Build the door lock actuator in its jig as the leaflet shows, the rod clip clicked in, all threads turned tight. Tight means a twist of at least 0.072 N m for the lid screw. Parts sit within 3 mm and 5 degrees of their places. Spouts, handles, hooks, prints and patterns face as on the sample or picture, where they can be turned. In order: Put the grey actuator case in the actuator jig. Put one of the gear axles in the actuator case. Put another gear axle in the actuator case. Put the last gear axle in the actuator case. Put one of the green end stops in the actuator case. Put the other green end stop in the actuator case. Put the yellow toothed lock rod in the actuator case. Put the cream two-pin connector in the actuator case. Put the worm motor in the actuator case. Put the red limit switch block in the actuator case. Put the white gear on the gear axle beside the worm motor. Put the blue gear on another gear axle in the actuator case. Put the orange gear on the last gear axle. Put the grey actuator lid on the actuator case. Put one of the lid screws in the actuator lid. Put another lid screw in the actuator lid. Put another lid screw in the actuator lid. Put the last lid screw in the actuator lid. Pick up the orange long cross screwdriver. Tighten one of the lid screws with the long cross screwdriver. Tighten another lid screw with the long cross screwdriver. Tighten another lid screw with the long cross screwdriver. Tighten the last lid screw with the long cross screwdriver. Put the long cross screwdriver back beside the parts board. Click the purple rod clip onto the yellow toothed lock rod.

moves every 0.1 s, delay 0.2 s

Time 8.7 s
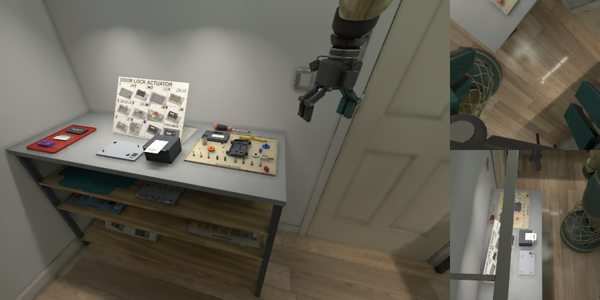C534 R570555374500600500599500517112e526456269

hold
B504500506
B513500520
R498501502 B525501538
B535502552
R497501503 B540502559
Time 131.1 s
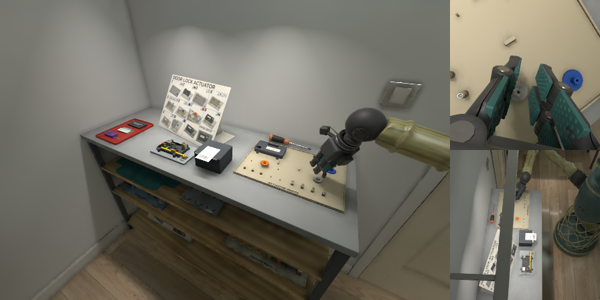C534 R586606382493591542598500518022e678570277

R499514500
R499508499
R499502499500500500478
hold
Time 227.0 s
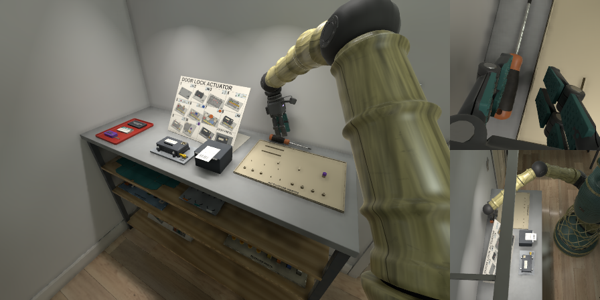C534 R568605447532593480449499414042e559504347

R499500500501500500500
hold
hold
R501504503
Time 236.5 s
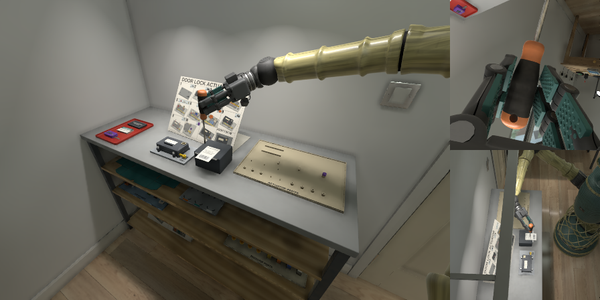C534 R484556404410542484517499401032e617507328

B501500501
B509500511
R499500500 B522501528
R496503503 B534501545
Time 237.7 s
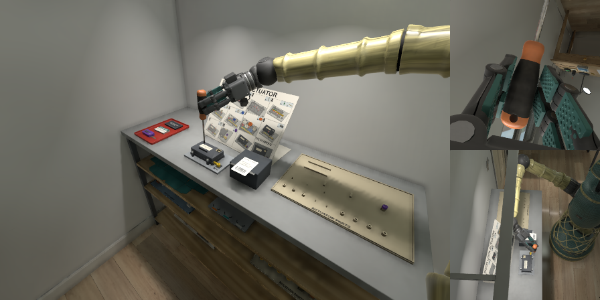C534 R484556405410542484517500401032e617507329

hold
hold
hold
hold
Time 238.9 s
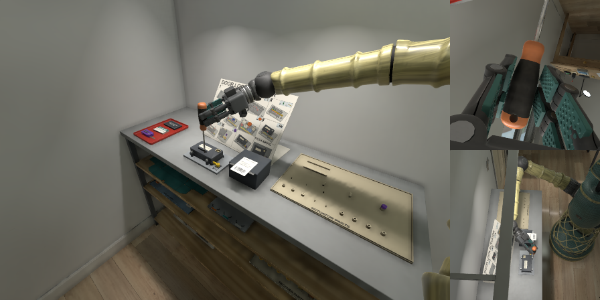C534 R483569404410542484517499401032e618511331

R500504499
hold
hold
hold
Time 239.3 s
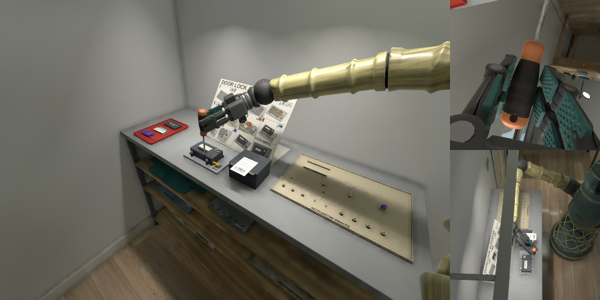C534 R483573404410542484517500401032e618514333

R503501499501499499500
R507503497502499499500
R505505497
R500506499
R497506501
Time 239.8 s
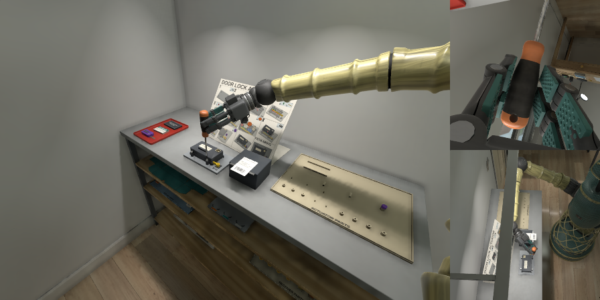C534 R485574403411543484518501402032e619514332

R497505500
R499505500
R499505500
hold
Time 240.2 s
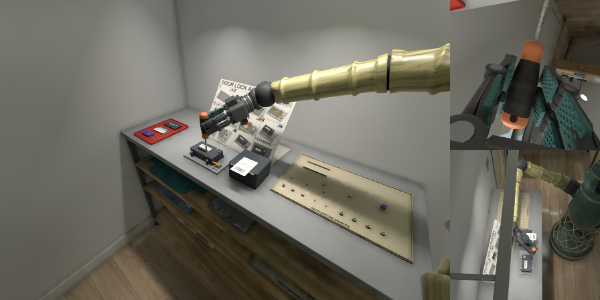C534 R484575404411543485518501402032e619514333

hold
R499504500502500492500
R499503500503500485500e475467491
R499502501504500481500
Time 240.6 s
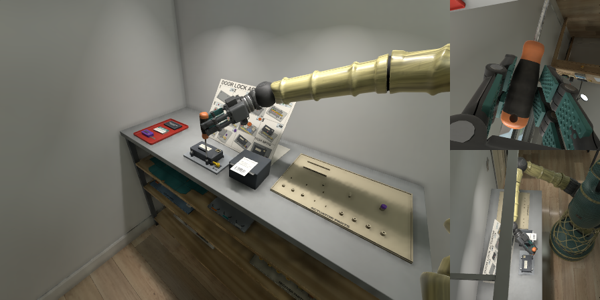C534 R484575404411543484518501402032e619515333

R500502501504501481500
R501502502504501482500
R501502501504501482500
R501503501505500482500
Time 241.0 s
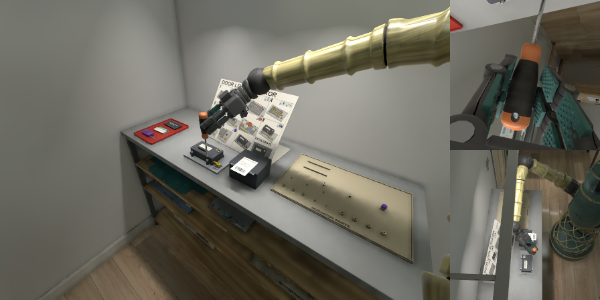C534 R484574403424563486518500402033e607500329

R501502501505500482500
R500503502504501482500e459472486
R500502502504501484500
R500502501
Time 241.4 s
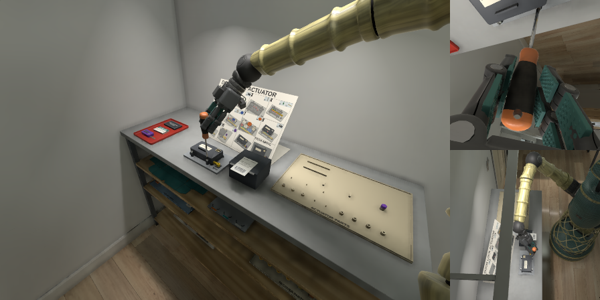C534 R485574403441580489518500402032e592486323

R500502501
hold
R501502502
hold
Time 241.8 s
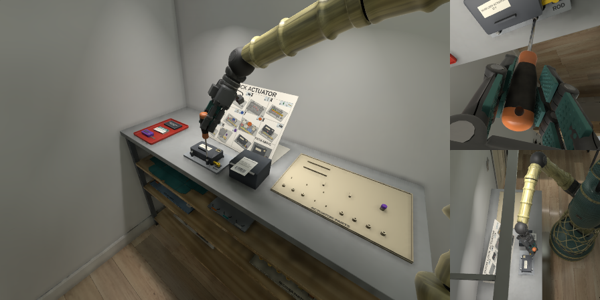C534 R484574403449586491518500402032e583481320

hold
R499503499503500492500
R498504498504500485500
R497504498505500482500
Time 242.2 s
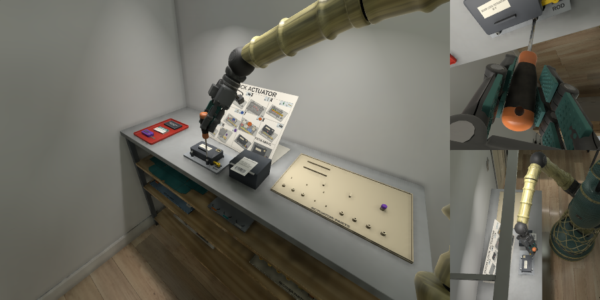C534 R484574403450586491518500402032e582481320

R498503499504500482500
R501503501503501482500
R501503501503501482500
R499503500504500483500
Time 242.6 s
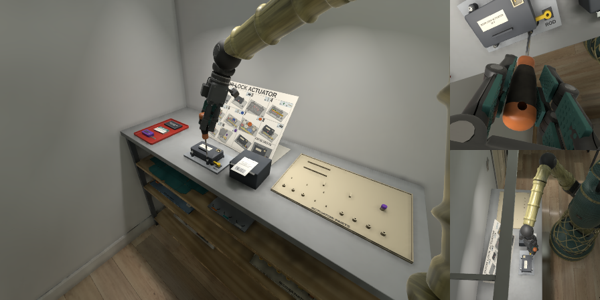C534 R484573403471596495518501402032e566473314

R499503500504500482500
R501503500503500482500e453496489
R499503500503500484500
R500503500
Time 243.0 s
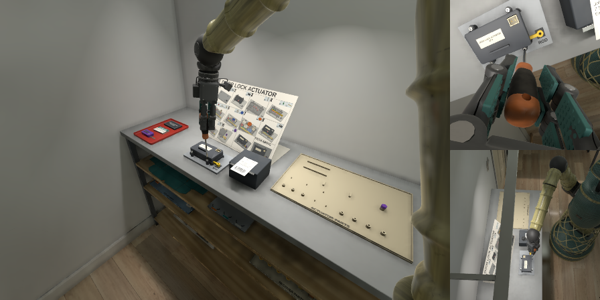C534 R483573403494600500518501402031e547469308

R501502500
hold
hold
hold
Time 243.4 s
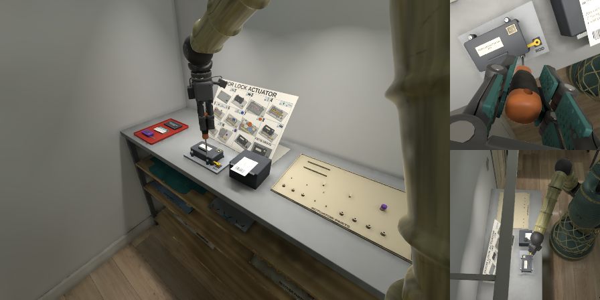C534 R483573403503600502518501402031e537468306

R502502502499497501500
R505501503498495503500
R505497503
R502493501500496501500
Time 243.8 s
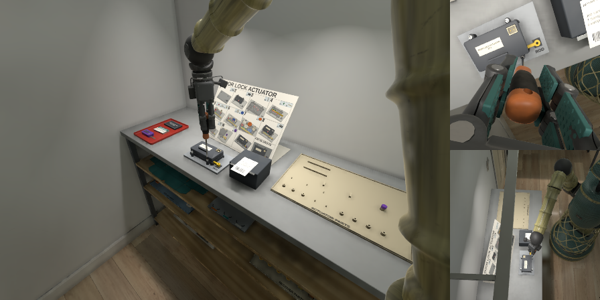C534 R484573403502600501521500402031e539468306

R498494501500483499500
R498497503500467499500e523507515
R499501506499455500500
R498500506499447501500
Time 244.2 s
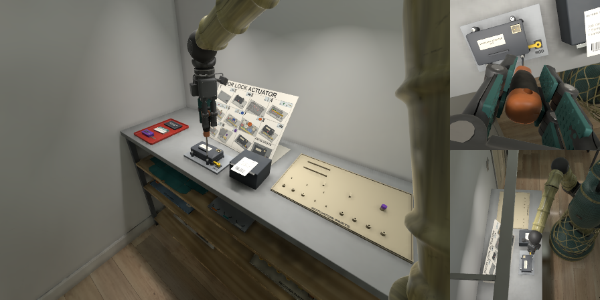C534 R484571404501600500539500408031e544469309

R495499504499444500500e533518525
R493499503500443500500e532520526
R494500503500444500500e528521524
R495500501499445500500e525521522
